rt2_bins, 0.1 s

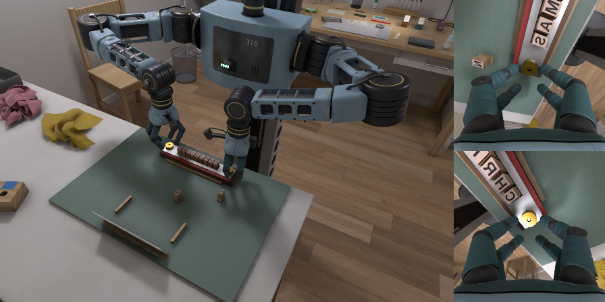R 350 -132 54, 0 0 -100, 84 -54 0, 32, tips 18 -24 131, 19 24 131, -19 18 130, -19 -18 130. L 358 113 54, 0 0 -100, -96 -28 0, 31, tips 18 24 131, 19 -24 131, -19 -22 131, -19 21 130. Base. Camera 915 352 659, -67 -32 -66, -46 89 4

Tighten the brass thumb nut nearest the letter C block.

0 131 128 128 128 128 174 183 129 128 128 128 128 128 128 129 128 128 128 128 126 125 128 128 128 174 184 128 128 128 128 128 128 128 128 128 128 128 128 128 128 128
